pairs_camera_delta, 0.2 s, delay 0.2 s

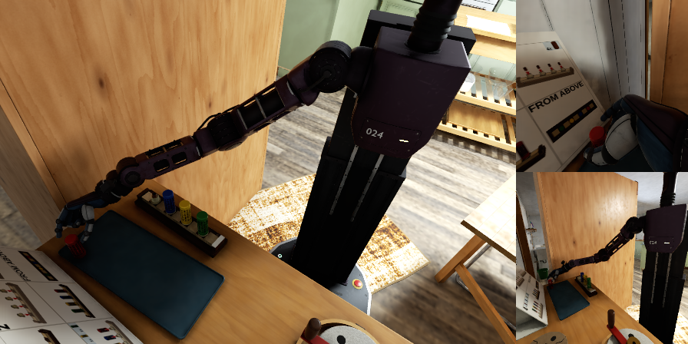R -445 153 744, -18 97 -15, -98 -18 7, 31, tips 13 10 104, 13 71 106, 5 36 62, -8 34 55, -18 32 50. Base. Camera 739, 8 -72 -69

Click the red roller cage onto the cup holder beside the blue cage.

position x=-5 y=+10 z=+7 rotation rx=+0.1 ry=+0.1 rz=+0.1 grip=-9 thumb thumb_x=+0 thumb_y=+7 thumb_z=+0 index index_x=+0 index_y=-7 index_z=+0 middle middle_x=+0 middle_y=+0 middle_z=+0 ring ring_x=+0 ring_y=-1 ring_z=-1 little little_x=+0 little_y=+0 little_z=-1 | base forward=+0 left=+0 turn_left=+0.0
